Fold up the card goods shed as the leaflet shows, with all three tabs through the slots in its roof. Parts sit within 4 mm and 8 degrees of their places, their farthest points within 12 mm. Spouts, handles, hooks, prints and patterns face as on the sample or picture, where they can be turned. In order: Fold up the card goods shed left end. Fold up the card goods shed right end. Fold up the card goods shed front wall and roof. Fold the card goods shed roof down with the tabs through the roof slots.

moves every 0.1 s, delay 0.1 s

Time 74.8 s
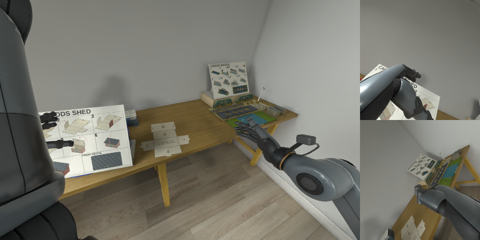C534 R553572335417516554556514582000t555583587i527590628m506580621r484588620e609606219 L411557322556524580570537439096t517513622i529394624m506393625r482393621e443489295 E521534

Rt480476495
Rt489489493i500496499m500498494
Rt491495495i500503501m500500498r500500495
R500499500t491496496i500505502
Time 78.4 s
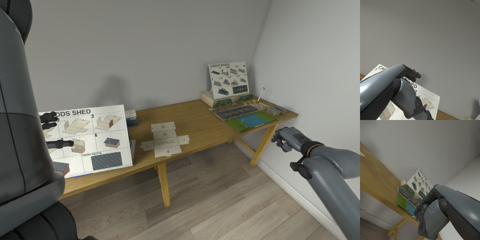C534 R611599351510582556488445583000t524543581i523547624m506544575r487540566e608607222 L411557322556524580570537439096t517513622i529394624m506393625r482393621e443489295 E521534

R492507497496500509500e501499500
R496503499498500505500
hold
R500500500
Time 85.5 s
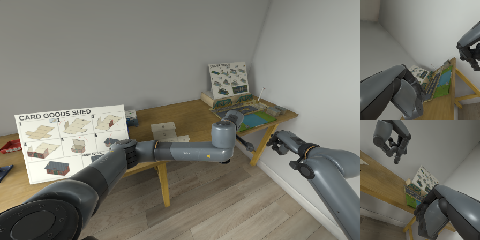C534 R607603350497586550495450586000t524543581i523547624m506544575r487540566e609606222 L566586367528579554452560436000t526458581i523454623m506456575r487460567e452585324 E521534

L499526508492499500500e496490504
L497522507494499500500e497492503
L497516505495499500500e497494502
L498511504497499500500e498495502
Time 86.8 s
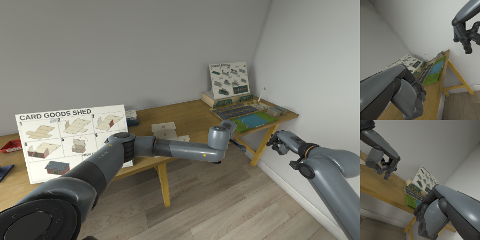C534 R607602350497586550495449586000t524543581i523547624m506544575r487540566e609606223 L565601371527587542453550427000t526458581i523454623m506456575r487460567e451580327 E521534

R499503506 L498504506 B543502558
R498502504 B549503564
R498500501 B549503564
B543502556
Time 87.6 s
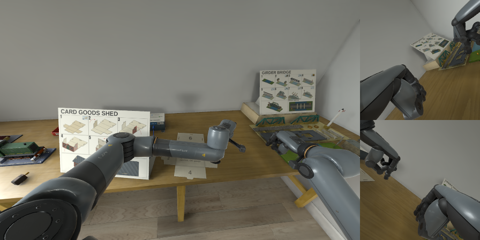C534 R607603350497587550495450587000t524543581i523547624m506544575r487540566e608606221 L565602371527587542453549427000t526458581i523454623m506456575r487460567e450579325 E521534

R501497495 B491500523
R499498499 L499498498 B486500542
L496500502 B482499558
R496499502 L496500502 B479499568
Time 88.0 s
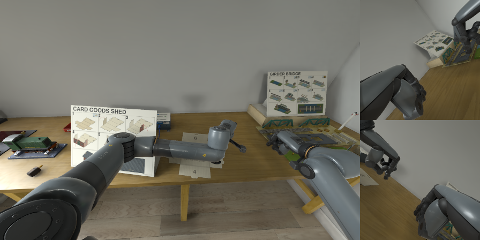C534 R607603350497586550495450586000t524543581i523547624m506544575r487540566e608606223 L565602371527587542453550427000t526458581i523454623m506456575r487460567e450580326 E521534

B478499572
B477499570
B478499567
B481499559
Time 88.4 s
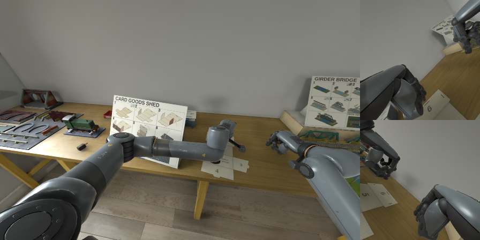C534 R607603350497586550495450586000t524543581i523547624m506544575r487540566e609606223 L565602371527587542453550427000t526458581i523454623m506456575r487460567e450580326 E521534

B485499547
R501501500 B490500531
L502500500 B495500513
R503501499 L504500499
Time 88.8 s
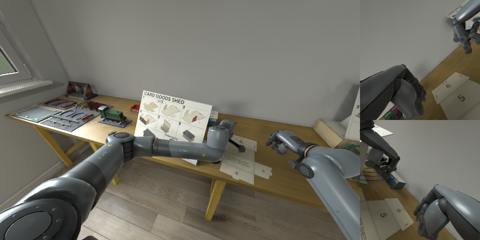C534 R607602350497587550495450586000t524543581i523547624m506544575r487540566e609606223 L565602371527587542453550427000t526458581i523454623m506456575r487460567e450580326 E521534

hold
L501501500
hold
Lt500499498
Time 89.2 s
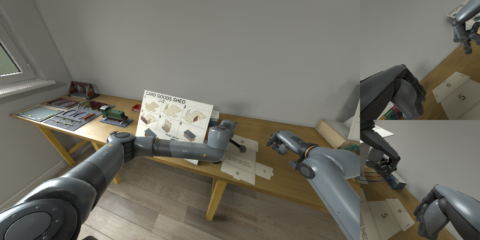C534 R607603350497586550495450586000t524543581i523547624m506544575r487540566e608606222 L565602371527587542453550427000t526458581i523454623m506456575r487460567e450580326 E521534

hold
L500500500
hold
hold
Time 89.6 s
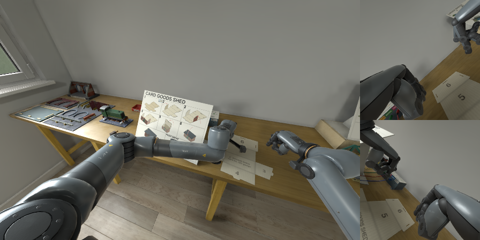C534 R607603350497586550495450586000t524543581i523547624m506544575r487540566e608606222 L565602371527587542453550427000t526458581i523454624m506456575r487460567e450580326 E521534

E495501
E474507
E443516
E410526
E387532
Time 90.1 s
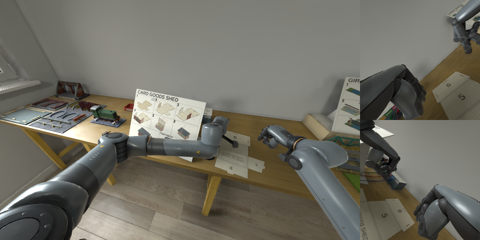C535 R595602359492586550487450586000t524543581i523547624m506544575r487540566e609606232 L552601376523587544460550423000t526458581i523453624m506456575r487460567e441579321 E516536

E380534
E393530
E421522
hold
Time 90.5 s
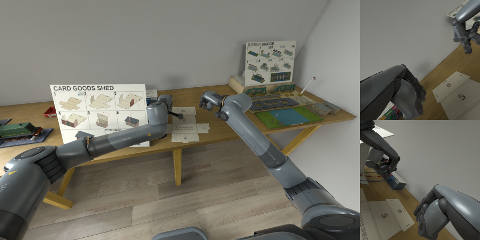C543 R524599390470586540449450570000t524543581i523547624m506544575r487540566e595603283 L477598384500587550501550413000t526458581i523453624m506456575r487460567e406576284 E488544

hold
hold
hold
hold
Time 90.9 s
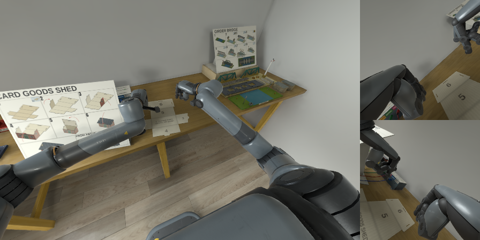C546 R499599392464586535439450561000t524543581i523547624m506544575r487540566e586602298 L454598379492587549514550414000t526458581i523453624m506456575r487460567e399575269 E479546

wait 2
R499511502 L497513501
R498522504 L495527503
R497528505 L495534503
R498528504 L496533502e504513496
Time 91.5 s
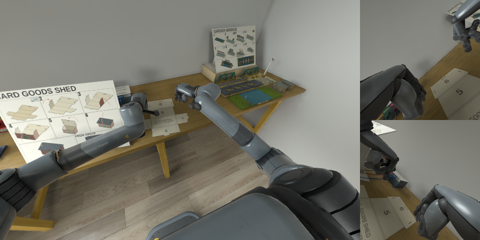C546 R498605393464586535439450561000t524543581i523547624m506544575r487540566e585603297 L452605380492587549514550414000t526458581i523453624m506456575r487460567e399578268 E479546

R499527502 L498533501e504512496
R499526501 L500530500e505512497
R499527501 L500519499
R499525501
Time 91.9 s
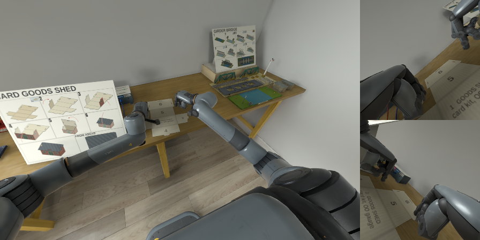C546 R498616394464586535439450561000t524543581i523547624m506544575r487540566e583606294 L451619380492587549514550414000t526458581i523453624m506456575r487460567e401584266 E479546

R500515500 L500500500
hold
hold
hold
hold
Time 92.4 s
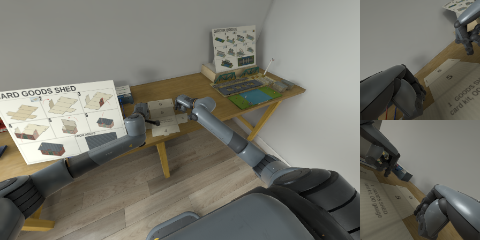C546 R498622394464586535439450561000t524543581i523547624m506544575r487540566e582608293 L451619380492587549514550414000t526458581i523453624m506456575r487460567e401585266 E479546

R499504500 L500504501
R499509500500500499500 L499509501
R500511500 L499511501
R500510500 L500509500
R500508500 L500507500
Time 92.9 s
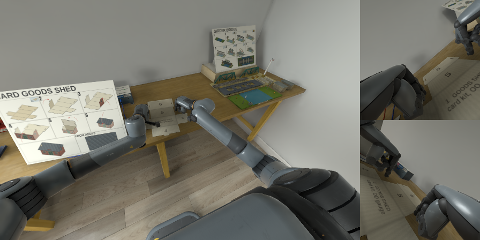C546 R498625394465587535438450561000t524543581i523547624m506544575r487540566e582608292 L451622381492587549514550414000t526458581i523453624m506456575r487460567e402586266 E479546

R500507500 L500507500
R500507500 L500507500
R500507500 L500507499
R500506499i500502501 Li500499500
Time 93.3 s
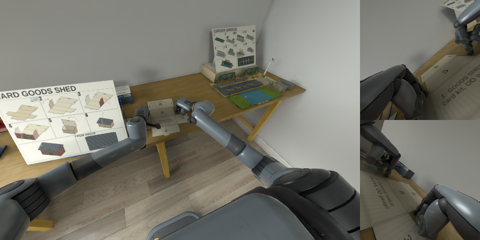C546 R498628394465587535438450561000t524543581i523547624m506544575r487540566e581609292 L451625381492587549514550414000t526458581i523453624m506456575r487460567e403588265 E479546

R500506500
hold
Ri500499500 L500504501i500499500
R500506499 L500503500
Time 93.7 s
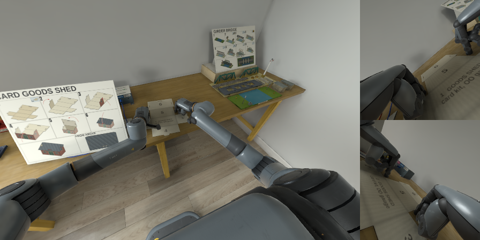C546 R497628394464586536438450561000t524544581i524548624m506544575r487540566e581609292 L451626381492586550514550415000t526458581i524452624m506456575r487460567e403588266 E479546

R500503495t499501500i500498499 L504502495
R501501489 L508501489
R504501486i500497499 L512500483500500499500e497502495
R509501485i500495498 L514500479e497502495
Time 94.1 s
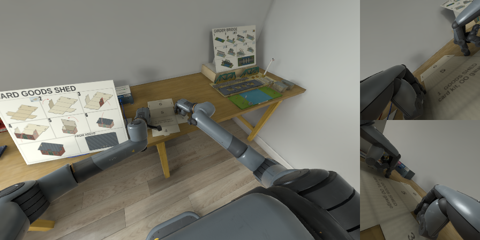C546 R498628391465587536438450561000t523544581i524550625m506544575r487540566e582610289 L453626378492587549514550415000t526457581i524451624m506456575r487460567e403589264 E479546

R512501484 L515500476e497504493
R514501481i499493498 L516501473e497506492
R514501478 L516500471i500500501
R513501476 L514500471
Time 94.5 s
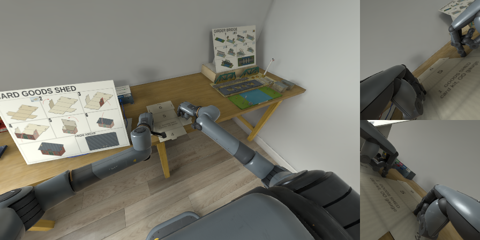C546 R503628384465587536438450561000t523544581i524549624m506544575r487540566e587610283 L460626367492586550515550415000t526458581i524452624m506456575r487460567e401590261 E479546

R511501475i500496499 L511500472t500499499i500502499
R508502476i500495498 L508500474t499499499i500506498
R505502478 L506500477t498499499i500504499e495502491
R504501481 L504500482i500503499e496500494
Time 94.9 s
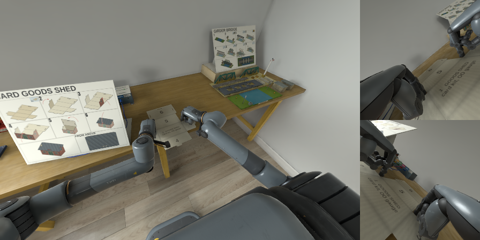C546 R507628374465587536438450561000t523544580i524548624m506544575r487540566e592610274 L464626355492586550514550415000t525457581i523453624m506456575r487460567e400593256 E479546

R503501486i500496498 L503500488e498501496
R502501491 L502500492e499501497
R501497496 L500496497
R500492498499499500500i500496498 L498491498i500502499
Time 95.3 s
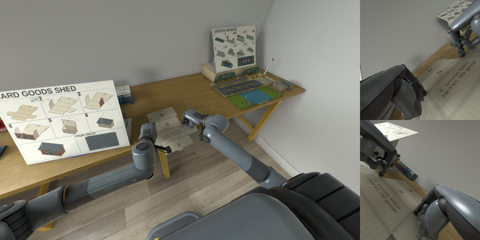C546 R508628369465587535438450561000t523544581i523547624m506544575r487540566e594611268 L465626350492587549514550415000t524456581i523454623m506456575r487460567e398594254 E479546

R494489494498497501500 L494487491499500496500i500501500
R488490487497494501500i500499500 L490487481498500492500
R484494482497494500500i500500501 L487491474498500492500
R483499480498495500500i500502501 L486496472498500493500i500499500e481493473
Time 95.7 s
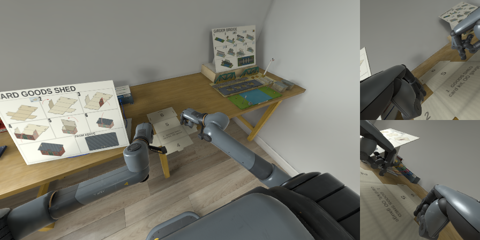C546 R505624365462588530435452559000t523543581i523546623m506544575r487540566e596608270 L462621345498588548518547414000t524456581i523455623m506456575r487460567e394592250 E479546

R484504481497494501500i500501500 L486501472498500494500e482492471
R486508484496493501500 L486503472498500494500e484492469
R492508491 L487506473498500492500i500498501
R497507497i500499500 L489509477497500491500i500499501
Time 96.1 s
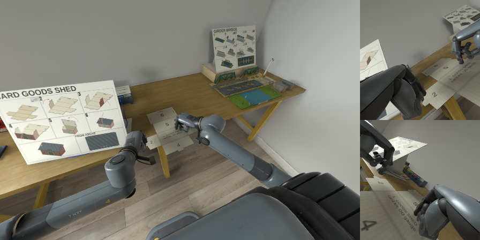C546 R498626357459588523431454555000t523544581i523547623m506544575r487540566e597608271 L457621332507589546522543412000t524456581i523454623m506456575r487460567e387589237 E479546

R500505499i500498500 L493507486498501494500
R500504500i500499500
hold
hold
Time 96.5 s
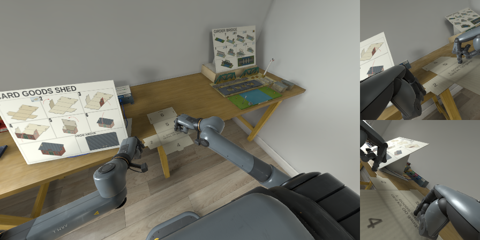C546 R498627357459588523431453555000t523544581i523547624m506544575r487540566e597608271 L454623327514589544524540411000t524456581i524452624m506456575r487460567e383587228 E479546

hold
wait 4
L499501501
hold
hold
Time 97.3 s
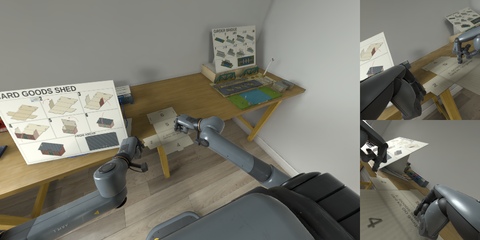C546 R498628357459588523431453555000t523544581i523547624m506544575r487540566e597608271 L454623328514589544524540411000t524456581i524452624m506456575r487460567e383587228 E479546

hold
L506506499
L511513498
L510513499
L506509501
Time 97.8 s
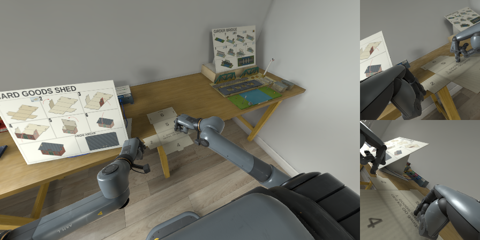C546 R498627357459588523431453555000t523544581i523547624m506544575r487540566e597608271 L456626327514589544524540411000t524456581i524452624m506456575r487460567e385590229 E479546

L504504502
L504500503
L504496503
L504492502e499497507
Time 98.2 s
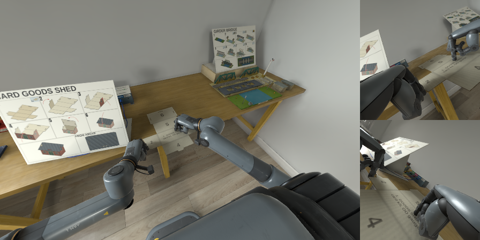C546 R498627357459588523431453555000t523544581i523547624m506544575r487540566e597608271 L459628328514589544524540411000t524456581i523453624m506456575r487460567e387592230 E479546

L504488502t500499500
L505486502
L506485503500503500500
R500503500 L508484505500505501500i500498501
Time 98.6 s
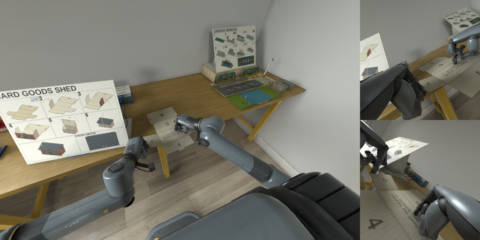C546 R498627357459588524431453555000t523544581i523547624m506544575r487540566e597608271 L460624328514589544524540411000t524456581i523454623m506456575r487460567e386591232 E479546

L510484506500507502500
L511485507500509502500
L512486508500510502500
L513489508501510502500e498489513
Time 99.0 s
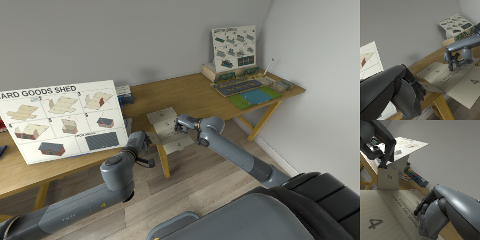C546 R498627357459588524431453555000t523544581i524548624m506544575r487540566e597608271 L464617330516589542514540410000t524456581i524452624m506456575r487460567e385588236 E479546

Ri500498499 L515496509501511501500
L515502511501510501500
L515504515500506501500i500501500
Ri500499500 L515503518
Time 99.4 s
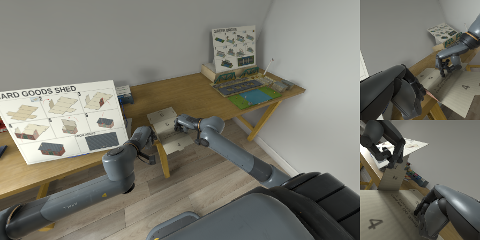C546 R498627357459588524431453555000t523544581i524548624m506544575r487540566e597608271 L470615334520589540499541409000t524456581i524452624m506456575r487460567e386585242 E479546

R500503500 L515504520
L514506521
Ri500497499 L513510520e514506518
R499502500 L511514518i500501500e513506515
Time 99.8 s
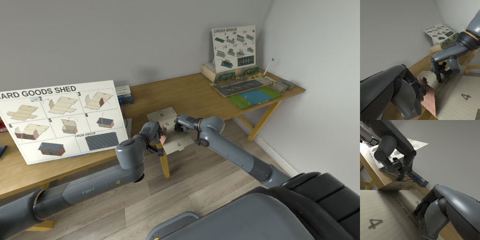C546 R498627357459588524431453555000t523544580i524548624m506544575r487540566e597608271 L477617343520590540497541409000t524456581i524452624m506456575r487460567e391588250 E479546

R499498500 L508516514e511507509
R502494500499500500500 L505514509
R512489502497502501500 L503509504
R522488504496504502500i500499500 L502505501
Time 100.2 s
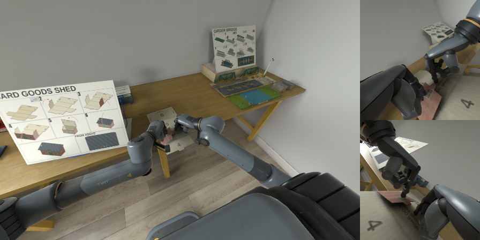C546 R498626357459588523431454555000t523544581i523547624m506544575r487540566e597608271 L480623349520590540498541409000t524456581i523453624m506456575r487460567e396591255 E479546

R529492506496504501500e516487494
R532496506496503501500i500499500e517484494 Li500501500
R533498507496502501500i500499500e518482493
R533500507497502501500e518481493
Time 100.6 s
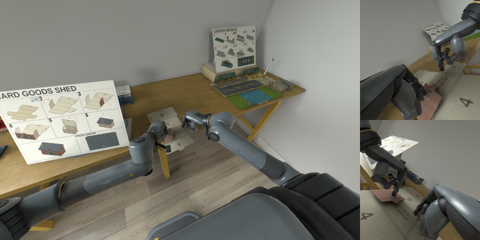C546 R510623359458589520435456562000t523544581i523547624m506544575r487540566e604602269 L481624349520589540498541409000t524456581i523453624m506456575r487460567e397591255 E479546

R532502507497503501500 Li500501500
R531504506496503501500
R530507506495503501500
R527509506495504501500
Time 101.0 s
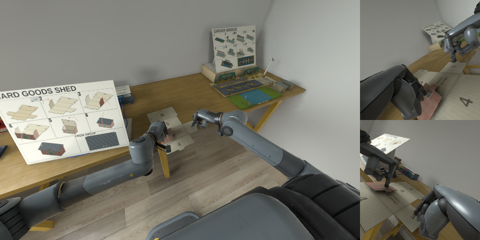C546 R524623361457589517438458566000t523544581i523547624m506544575r487540566e611594265 L481624349520589540498541409000t524456581i524453624m506456575r487460567e397591255 E479546

R516506504497503501500
R506502502
hold
hold
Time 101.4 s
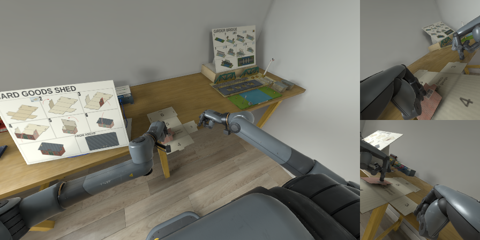C546 R531626363457589514442460571000t523544581i523547624m506544575r487540566e613591264 L481624349520589540498541409000t524456581i523453624m506456575r487460567e397591255 E479546

R500507498 Li500502499
R500514497
R498514497
R497512497 Li500503499
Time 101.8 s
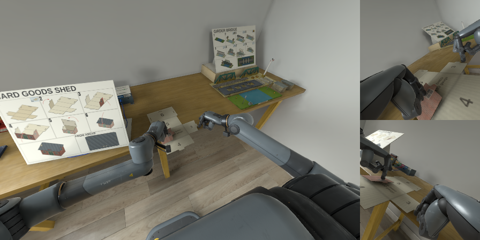C546 R531628363456589515442459570000t523544581i523547624m506544575r487540566e613592263 L481624350520589540498541409000t524456581i523453624m506456575r487460567e397592255 E479546

R495512497i500499500
R494511497i500499500
R493508496
R494503496
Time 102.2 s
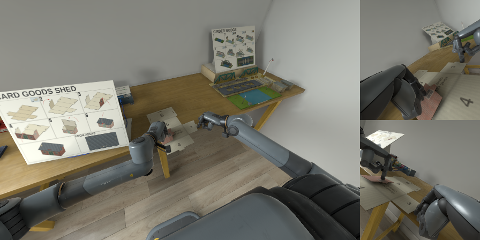C546 R530628362456589516442459570000t523544581i524548624m506544575r487540566e612593263 L481624350520589540498541409000t524456581i523454623m506456575r487460567e397592256 E479546

R494498497498500499500 Li500501500
R493492498
R492486499500498500500 Li500499500
R491484498501496500500 Li500499500
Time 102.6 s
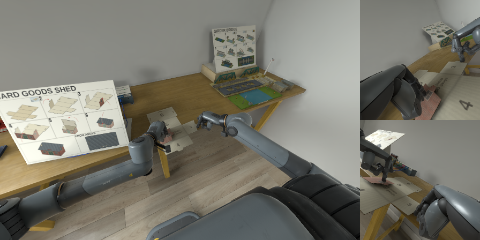C546 R528626361457589514441461571000t523544581i523546623m506544575r487540566e612593263 L481624349520589540498541409000t524456581i523454623m506456575r487460567e397591255 E479546

R489483498501494500500
R487484496501493500500 L502502501500501500500i500498500
R484487495501492499500i500502501
R482491494501491499500i500503501
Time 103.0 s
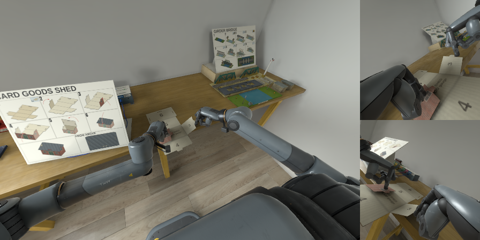C546 R524618360457589513435459564000t523543581i523545623m506544575r487540566e613590267 L480624350520589540497541409000t524457581i523454623m506456575r487460567e397591255 E479546

R480499493501490499500 L501502500i500497501
R477507493501491500500
R475508496501494500500i500505502
R476503500i500501500
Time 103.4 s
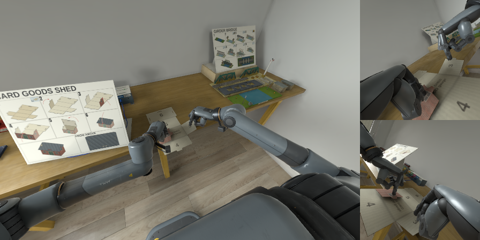C546 R516618358456589509427459555000t523544581i523547624m506544575r487540566e613589272 L481624349520589540497542409000t524457581i523453624m506456575r487460567e397591255 E479546

R475504501i500499500
R475506502
R477510503i500499500
R479513503
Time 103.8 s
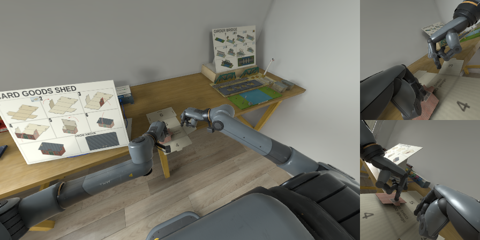C546 R505620358456589509426459554000t523544581i524548624m506544575r487540566e608593278 L481624349520589540497541409000t524456581i523453624m506456575r487460567e397591255 E479546

R484514502
R490512501 L500501501
R496507501
hold
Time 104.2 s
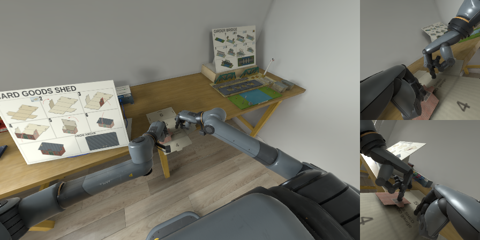C546 R499625359456589509426459554000t523544581i524548624m506544575r487540566e602599281 L481624349520589540497541409000t524456581i524453624m506456575r487460567e397591255 E479546

R500500500
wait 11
Li500499500
hold
hold
hold
Li500498501
hold
hold
Li500499500
Li500501500
hold
hold
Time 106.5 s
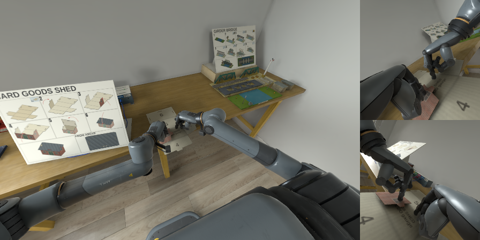C546 R499625359456589509427459554000t523544581i524548624m506544575r487540566e602599281 L481624349520589540497541409000t524456581i524452624m506456575r487460567e397591255 E479546

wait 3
Li500502499
hold
hold
Li500505498
Li500504498
hold
Li500504499
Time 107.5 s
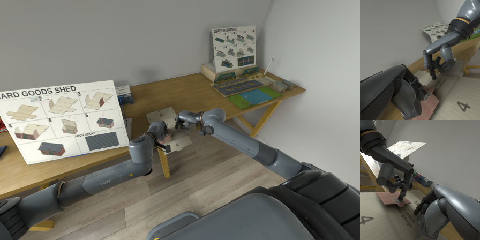C546 R499625359456589509427459554000t523544581i524548624m506544575r487540566e602599281 L481624349520589540497542409000t524456581i524452624m506456575r487460567e397591255 E479546

hold
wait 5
Li500503499
hold
R501497501500501500500 L500500500
